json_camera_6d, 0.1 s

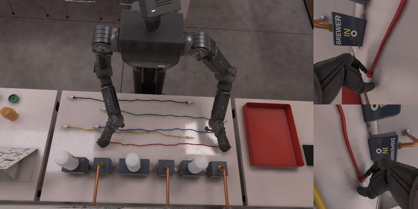R -339 230 1374, -66 29 69, -1 92 -40, 14, tips 12 20 104, 12 58 105, 5 36 63, -9 33 55, -18 33 51. L 429 264 1408, 57 34 75, 2 -92 40, 15, tips 12 -20 105, 13 -59 105, 5 -36 62, -8 -34 56, -18 -33 50. Base. Camera 1381, 6 -39 -92
{"right": {"position": [-0.339, 0.230, 1.374], "rotation": [0.748, 0.271, 0.606, -0.009, 0.917, -0.399], "gripper": 0.014, "thumb": [0.012, 0.020, 0.104], "index": [0.012, 0.058, 0.105], "middle": [0.005, 0.036, 0.063], "ring": [-0.009, 0.033, 0.055], "little": [-0.018, 0.033, 0.051]}, "left": {"position": [0.429, 0.264, 1.408], "rotation": [-0.825, 0.206, 0.527, 0.024, -0.918, 0.396], "gripper": 0.015, "thumb": [0.012, -0.020, 0.105], "index": [0.013, -0.059, 0.105], "middle": [0.005, -0.036, 0.062], "ring": [-0.008, -0.034, 0.056], "little": [-0.018, -0.033, 0.050]}, "base": [0.000, 0.000, 0.000]}

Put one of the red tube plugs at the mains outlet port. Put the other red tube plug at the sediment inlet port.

{"right": {"position": [-0.340, 0.230, 1.375], "rotation": [0.749, 0.268, 0.606, -0.008, 0.918, -0.396], "gripper": 0.012, "thumb": [0.013, 0.023, 0.105], "index": [0.013, 0.055, 0.105], "middle": [0.005, 0.036, 0.063], "ring": [-0.009, 0.034, 0.056], "little": [-0.018, 0.033, 0.051]}, "left": {"position": [0.429, 0.264, 1.408], "rotation": [-0.825, 0.206, 0.527, 0.024, -0.918, 0.396], "gripper": 0.012, "thumb": [0.013, -0.024, 0.105], "index": [0.012, -0.057, 0.105], "middle": [0.005, -0.036, 0.062], "ring": [-0.008, -0.033, 0.055], "little": [-0.017, -0.033, 0.050]}, "base": [0.000, 0.000, 0.001]}
